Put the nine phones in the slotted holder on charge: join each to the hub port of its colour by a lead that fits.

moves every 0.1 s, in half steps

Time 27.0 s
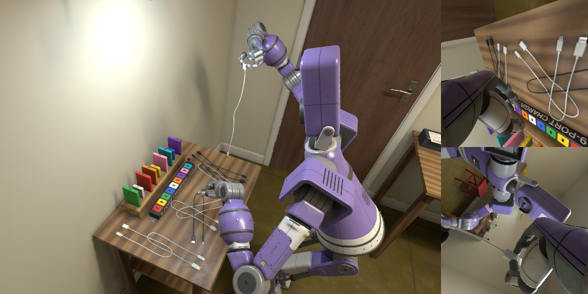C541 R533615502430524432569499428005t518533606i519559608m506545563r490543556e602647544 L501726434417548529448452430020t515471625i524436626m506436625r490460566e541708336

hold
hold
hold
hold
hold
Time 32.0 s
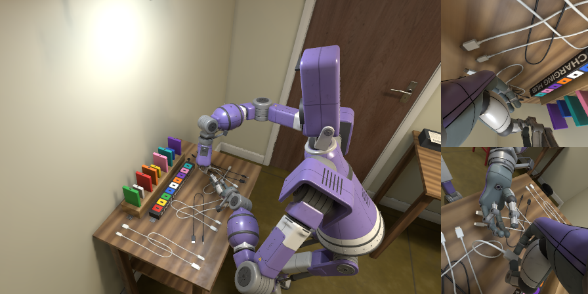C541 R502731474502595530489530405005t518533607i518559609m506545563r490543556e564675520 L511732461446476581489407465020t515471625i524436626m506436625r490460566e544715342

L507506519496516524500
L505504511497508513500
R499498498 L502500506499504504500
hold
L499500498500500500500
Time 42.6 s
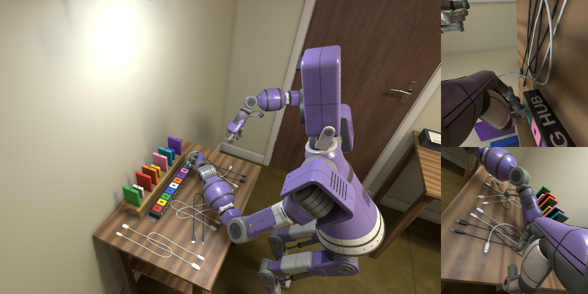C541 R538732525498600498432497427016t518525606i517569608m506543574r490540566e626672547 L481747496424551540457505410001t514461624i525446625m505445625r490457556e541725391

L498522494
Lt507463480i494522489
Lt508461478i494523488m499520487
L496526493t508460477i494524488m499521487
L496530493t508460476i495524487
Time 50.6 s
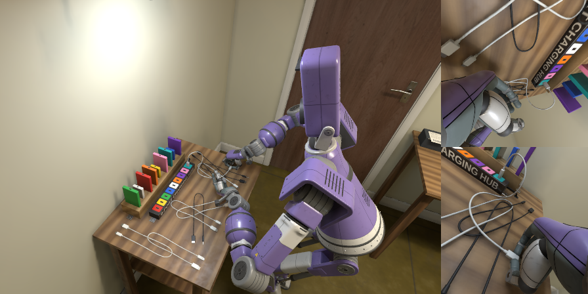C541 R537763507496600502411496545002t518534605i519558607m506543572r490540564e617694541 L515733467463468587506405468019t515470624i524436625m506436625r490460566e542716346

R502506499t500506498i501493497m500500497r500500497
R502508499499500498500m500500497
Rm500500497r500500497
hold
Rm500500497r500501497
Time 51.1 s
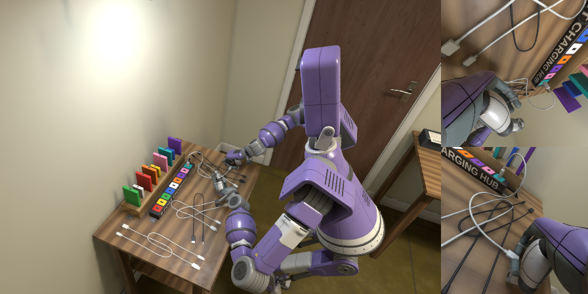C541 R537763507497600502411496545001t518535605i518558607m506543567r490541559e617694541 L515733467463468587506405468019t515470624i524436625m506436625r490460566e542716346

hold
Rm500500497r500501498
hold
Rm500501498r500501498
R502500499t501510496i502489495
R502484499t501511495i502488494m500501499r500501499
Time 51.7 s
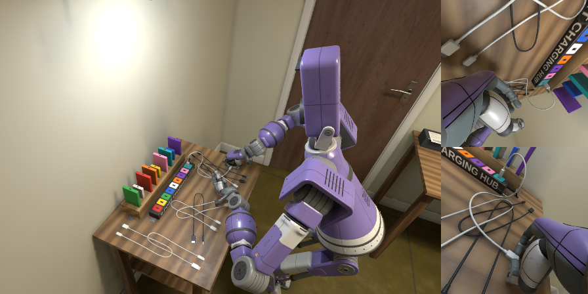C541 R537763507497600502411497545002t518535606i518558608m506544563r490542556e617694541 L515733467463468587506405468019t515470624i524436625m506436625r490460566e542716346

R499466498500496500500t501512494i502487493
R495452497500492500500t501513494i503487493
R492440492500484500500
R484424488500470500500
R476426480500456500500
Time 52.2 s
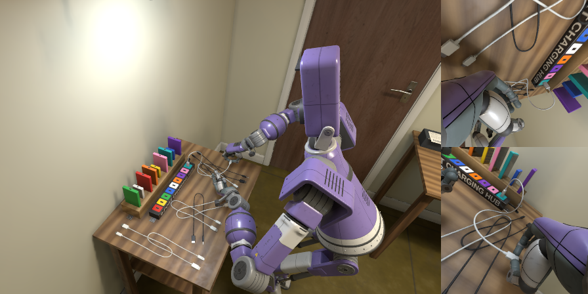C541 R535748505497600501405496530002t517535606i518557609m506545563r490543556e618688543 L515733467463468587506405468019t515470624i524436625m506436625r490460566e542716346

R470446473499446498500
R465468470499438498500e479470508
R465482470498438501500e476476505
R464490469498438501500e469482502
R464492469500436500500
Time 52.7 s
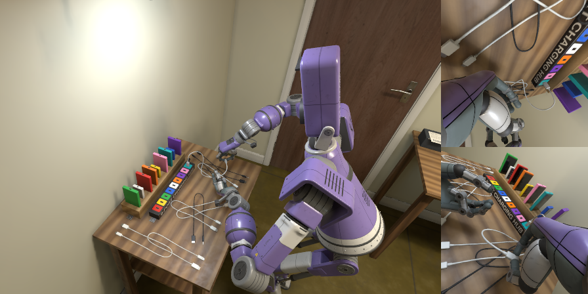C541 R526741497497600499403497477002t517535606i518557609m506545563r490543556e613681545 L515733467463468587506405468019t515470624i524436625m506436625r490460566e542716346

R462490469502436499500
R464490469504438499500
R466490468505438496500
R466488466509438495500
R466486466512438492500
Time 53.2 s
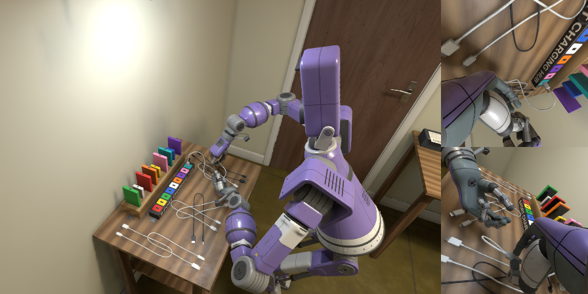C541 R517738489500600504429502430002t517535606i518557609m506545563r490543556e598679542 L515733467463468587506405468019t515470624i524436625m506436625r490460566e542716346

R466486466514438492500
R466486466517440493500
R466486466519440493500e415486455
R468486467521440492500e418482450
R468484467521440492500t503513493i503487491e418480444
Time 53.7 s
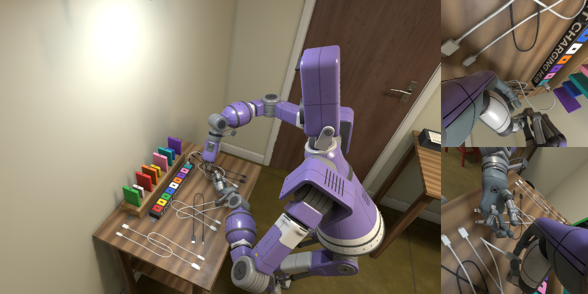C541 R508735481501598520475519405002t517535606i518557609m506545563r490543556e577676532 L515733467463468587506405468019t515470624i524436625m506436625r490460566e542716346

R468486467519442495500e423480441
R469486469517446495500
R474488474517452495500
R479492479513462494500
R488494487508476498500
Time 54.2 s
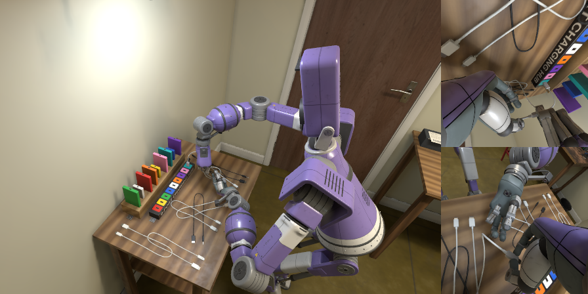C541 R501732475495595532516532407002t519534606i518557608m506545563r490543556e561672518 L515733467463468587506405468019t515470624i524436625m506436625r490460566e542716346

R495498495504490499500
hold
hold
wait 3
L493500504502500508500t500502500i500499500m500498500
L484502511502500516500
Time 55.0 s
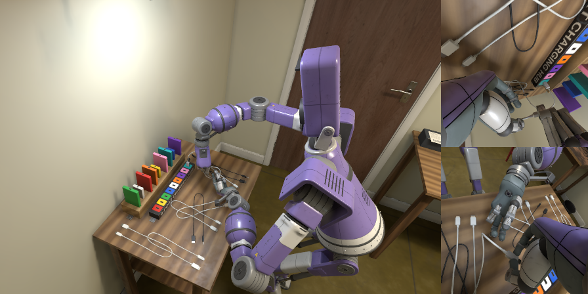C541 R501731475494594533518533407002t519534606i518557608m506545563r490543556e560672516 L514733467464467587508406468019t515470624i524436625m506436625r490460566e542716346

L477502515502500522500
Rt500513493 L474500518502500522500
L472496518502500516500
L474492518502500508500
L477490515
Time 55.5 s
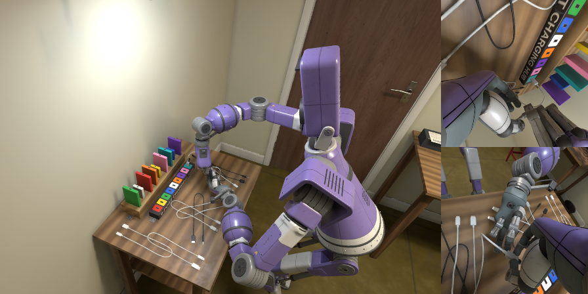C541 R501731475494594533518533407002t519534606i518557608m506545563r490543556e560672516 L508732471469460586522409466022t515472624i524435625m506435625r490460566e542719351

L481490514t500498500i500502500m500503500
L488492510t500495500i500504500m500505500
Li500504500
Lt500496500i500504500m500505500
L500500500t500497500i500504500m500505500
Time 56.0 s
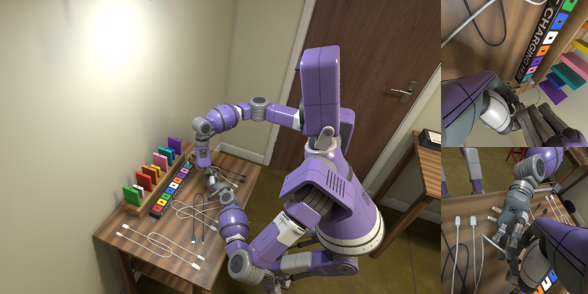C541 R501731475494594533518533407002t518534606i518557608m506545563r490543556e560672516 L505730473469460586522409466012t515467624i524439625m506440625r490460566e540718352

Lt500497500i500504500m500505500
Lt500496500i500505500m500505500
Lt500496500i500505500m500505500
Lt500498500i500503500m500505500
Lt500492497i499504498m500503498r500500499
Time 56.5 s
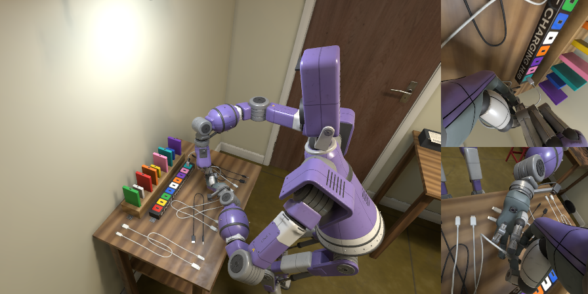C541 R501731475494594533518533407002t518534606i518557608m506545563r490543556e560672516 L505730473469460586522409466004t515464625i524444626m506446626r490460566e540718352

Lt501481493i497510496m499509495r500500497
Lt502474490i497513495m499512493
Lr500500497
Lr500500497
hold
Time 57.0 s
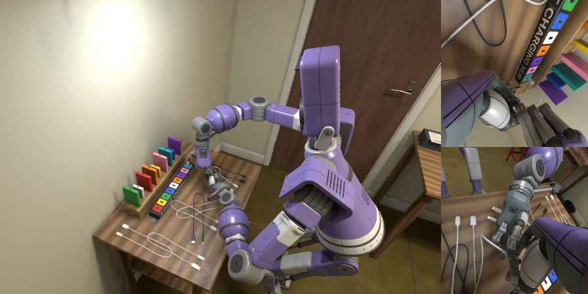C541 R501731475494594533518533407002t518534606i518557608m506545563r490543556e560672516 L505730473469460586522409466001t515462624i524445626m506446625r490460561e540718352

Lr500499497
hold
Lr500499497
hold
hold
Lr500499499
hold
hold
hold
hold
hold
Rt500512494i503486491
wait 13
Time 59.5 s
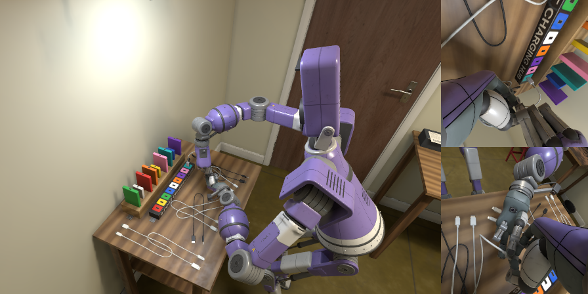C541 R501731475494594533518533407002t518534606i518557608m506545563r490543556e560672516 L505730473469460586522409466001t515462624i525445626m506446626r490458557e540718352

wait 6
Ri503487491
Rt500506497i501493496
Rt500499500i500499500
Ri500501500
Rt500498500i500502500
Rt500497500i500503500
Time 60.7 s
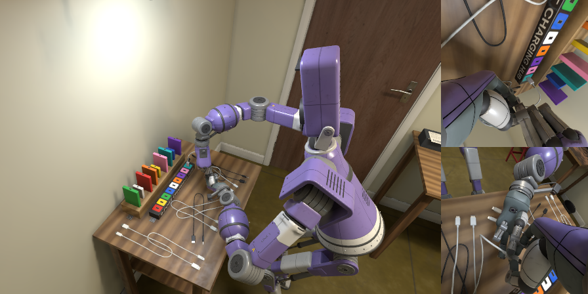C541 R501731475494594533518533407004t518533606i518559608m506545563r490543556e560672516 L505730473469460586522409466001t515462624i525445626m506446626r490458557e540718352

Rt500496500i500504500
Rt500493501i499509499m500499505r500498504
Rt500497500m500500506r500499505
Rt499499500i499504500m500500506r500499505
Rm500500506r500499506
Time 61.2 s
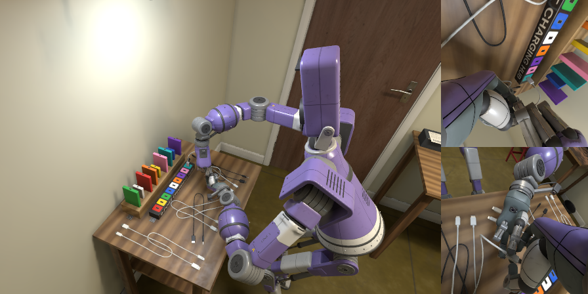C541 R501731475494594533518533407014t517527607i517567608m506544569r490541561e560672516 L505730473469460586522409466001t515462624i525445626m506446626r490458557e540718352

Rm500499505r500499505
Rr500499504
R497494497m500500502
R492484494
R488472495
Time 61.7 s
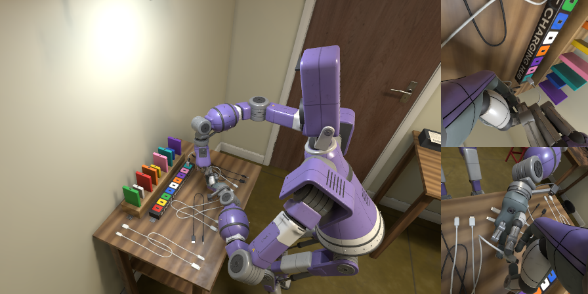C541 R500730474494594533518533407013t517527607i517567608m506543574r490540566e559671515 L505730473469460586522409466001t515462624i525445626m506446626r490458557e540718352

R487464504
R485460514
R488462522
R490470517
R494484508
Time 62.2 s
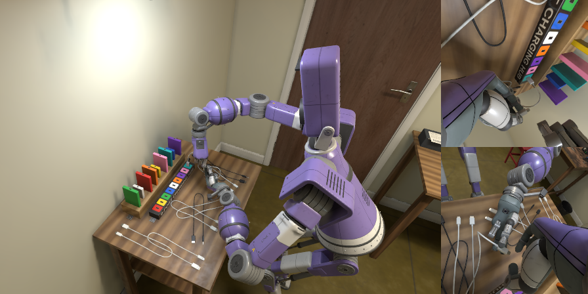C541 R497721477494594532518533407013t517527607i517567608m506544574r490540566e558667515 L505730473469460586522409466001t515462624i525445626m506446626r490458557e540718352

hold
hold
R503502503 L498500501500498500500
R513504515496506501500 L496496501504496493500
R526508532492516502500e533502545 L493490504509494481500
R541512551488528503500 L488482508514490469500
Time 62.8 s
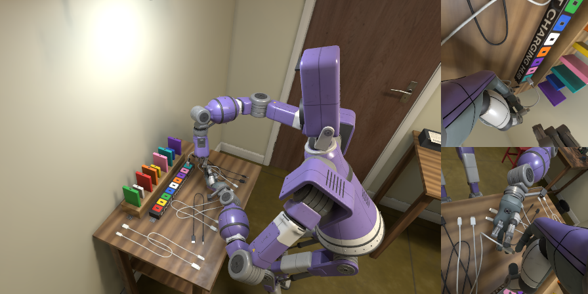C541 R499721480495595531513531406013t517527607i517567608m506544574r490540566e561667519 L504730473465460584517409463001t515462624i525445626m506446626r490458557e540719353

R554514566487536504500 L484476511518488462500e506512515
R566518579483542505500 L482472511522486454500
R571518584481544505500 L480470512524484452500
R574520587481546505500 L479468512523484450500
R572520586480546503500e626508558 L479468512523484450500
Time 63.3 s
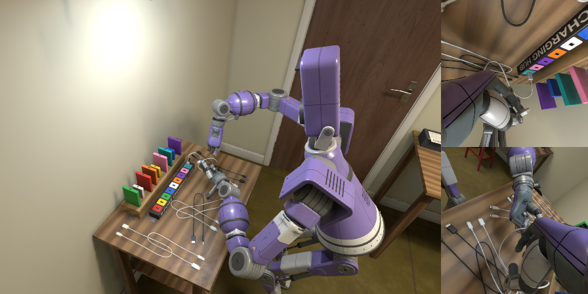C541 R516726499499598518477517404013t517527607i517567608m506544574r490540566e587672539 L498723476439464571488416447001t515462624i525445626m506446626r490458557e541721358

R572520588481546505500 L479466512523484450500
R572520588483546505500 L479466512523484450500
R571520584483544505500 L479466512525482447500
R562516574483540505500 L479466512525482449500
R550514559487532504500 L476466511525484449500
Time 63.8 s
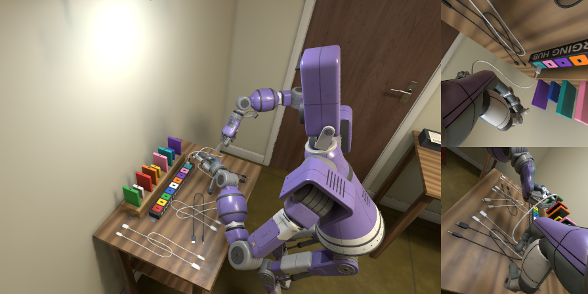C541 R533731520498600502441500419013t517527607i517567608m506544574r490540566e618672547 L492715478418483554464441428001t515462624i525445626m506446626r490458557e541724366

R537510544490524503500 L472464512525484449500
R519506522496512499500 L467466516523484450500
R507502509 L458472520523484448500e494502560
R499500502500500500500 L437478526523484450500
L418488533523484450500
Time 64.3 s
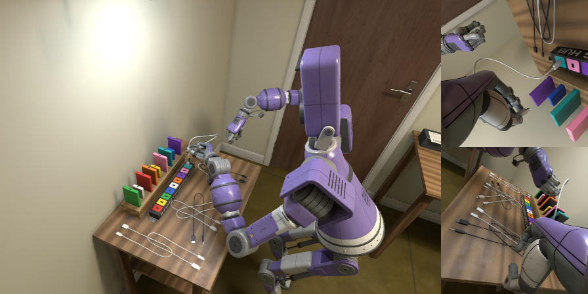C541 R538732525498600498433497426013t517527607i517567608m506544574r490540566e625671548 L481709482410513541457477413001t515462624i525445626m506446626r490458557e539724380

R500500500 L405494539522484454500
L402502542520486459500e451454555
L413510537515490471500e448448535
L427518529509494481500e452450520
L445524520504496491500e468462513
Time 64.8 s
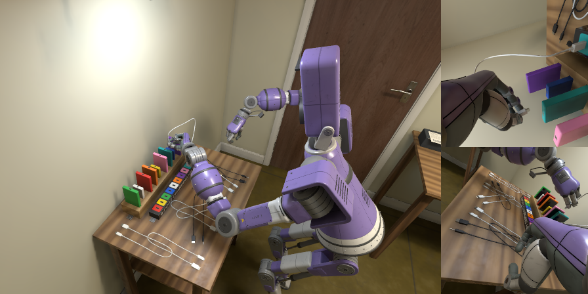C541 R538732526497600498433496426013t517527607i517567608m506544574r490540566e626671548 L459710491414535536463504407001t515462624i525445626m506446626r490458557e528713392

L460526513501498498500e480476512
L479516508e494488508
Le499496502
hold
L499502498
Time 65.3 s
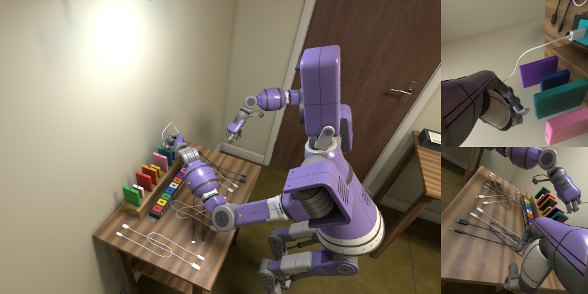C541 R538732526497600498433496426013t517527607i517567608m506544574r490540566e626671548 L454714493414536535464506407001t515462624i525445626m506446626r490458557e525710394

hold
hold
hold
hold
L502506499500502500500
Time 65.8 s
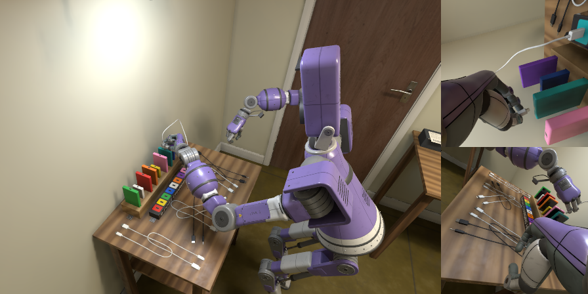C541 R538732525497600498433496426013t517527607i517567608m506544574r490540566e626671548 L454714493414536535464505407001t515462624i525445626m506446626r490458557e525710394

L502512499
L500514500500502500500
L500510500
L498506501
L498504501501500502500
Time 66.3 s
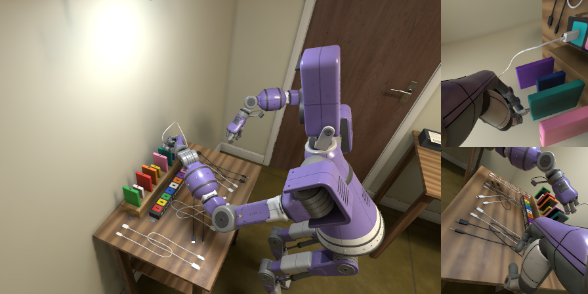C541 R538732525497600498433496426013t517527607i517567608m506544574r490540566e626671548 L454716493414536537463505407001t515462624i524446625m506446626r490458557e525710393

L499504502502500508500
L500506500506500515500
L505510496510500522500
L507514496511500526500
L505510496507500519500
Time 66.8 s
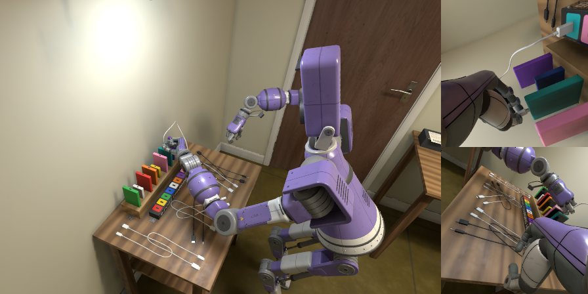C541 R538732525497600498433496426013t517527607i517567608m506544574r490540566e626671548 L455717493410521538462506408001t515462624i524446625m506446626r490458557e528714391

hold
hold
hold
hold
hold
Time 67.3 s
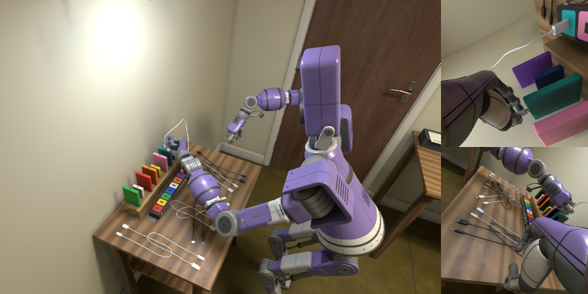C541 R538732525497600498433496426013t517527607i517567608m506544574r490540566e626671548 L455717493409517539462506408001t515462624i524446625m506446626r490458557e529714390

hold
hold
hold
hold
hold
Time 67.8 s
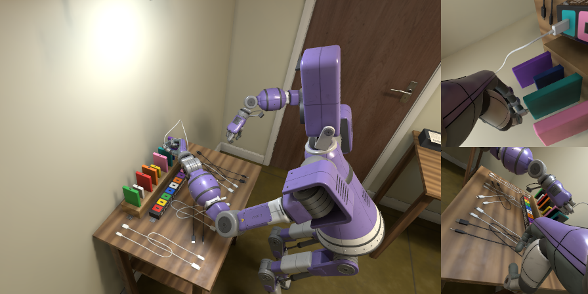C541 R538732525497600498433496426013t517527607i517567608m506544574r490540566e626671548 L455717493409517539462506408001t515462624i524446625m506446626r490458557e529714390

hold
hold
hold
hold
hold
L499504498501500498500t505467483i495517492m498518490r500499499
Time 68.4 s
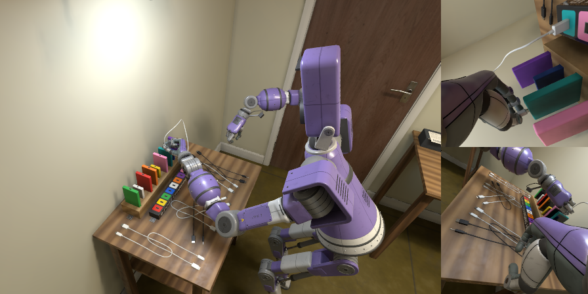C541 R538732525497600498433496426013t517527607i517567608m506544574r490540566e626671548 L455717493409517539462506408001t515462624i524446625m506446626r490458557e529714390

L497504497503502497500t505464481i495518491m498519489
L497506497505502495500i497519491
L497508497505502495500
L499512498507502494500
L497514497505502495500t506463480m498520488
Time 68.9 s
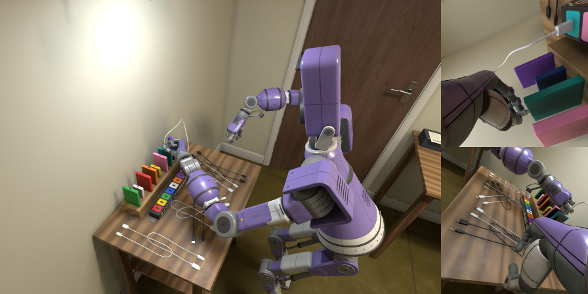C541 R538732526497600498433496426013t517527607i517567608m506544574r490540566e626671548 L455717493411518541461511409000t514462624i526448625m507446626r490457556e527713389

L497514497503500495500t506463480
hold
hold
hold
hold
L497512497499500498500t508457475i492520490m498523486
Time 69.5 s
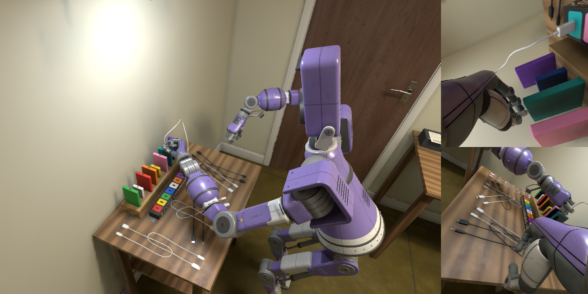C541 R538732525497600498433496426013t517527607i517567608m506544574r490540566e626671548 L455717492411518541461514409000t514462624i526448625m506446626r490457556e527713388

L495512495501500496500t508456473i492521489m498524485
L494516493503500495500
L494520493503500495500
L494522493503500495500
L494524493501500496500
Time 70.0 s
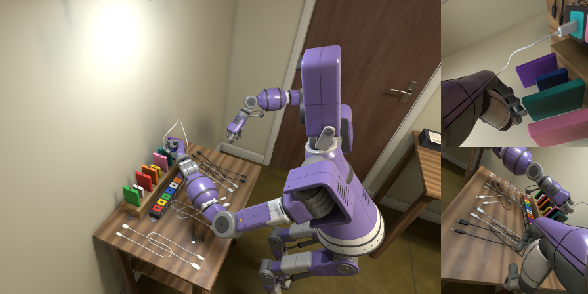C541 R538732525497600498433496426013t517527607i517567608m506544574r490540566e626671548 L454718492412519543460518410000t513461624i524447625m507446626r490457556e525711387

L494520493501500496500
L493520491
hold
hold
hold
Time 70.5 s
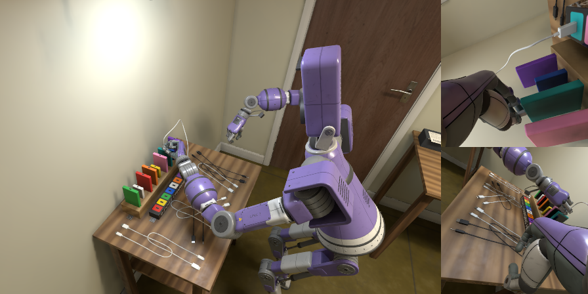C541 R539732526497600498433496426013t517527607i517567608m506544574r490540566e626671548 L454718492412518543460520411000t513461624i524447625m507445626r490457556e524710386

hold
L495520495
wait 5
L494522493
hold
Lt508458474
L494514493t506468483i496516492m498518489r500501502
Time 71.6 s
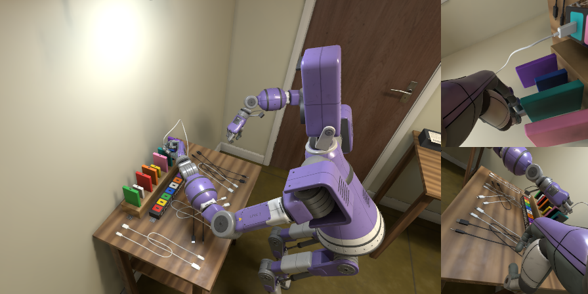C541 R539732525497600498433496426013t517527607i517567608m506544574r490540566e626671548 L454718492412518544460520411000t513461624i525447625m507445626r490457556e524710386

L494508493495498497500t503489495i498502498m499504496r500503506
L495504495t502505500i499494500m500494499r500502506
L495500495t501508501i496492500m500493499r500501506
Lt502509502i499493500m500494500r500500505
L499498498t500506501i498495500m500496500
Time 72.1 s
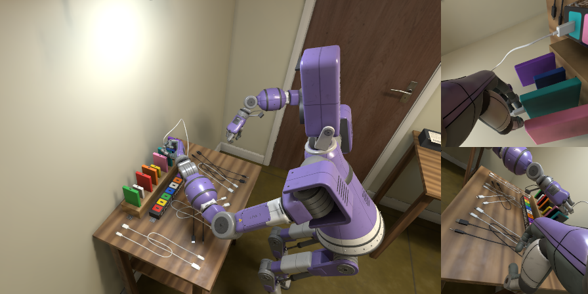C541 R538732525497600498433496426013t517527607i517567608m506544574r490540566e625671548 L453718491412520542461519410016t515468625i524438625m506437625r490459565e525711386

L511496495t500501500i499499500m500499500
L524494489m500501500
L528484482m500502500
L526474474i500501500e526530482
L527456461e526528474
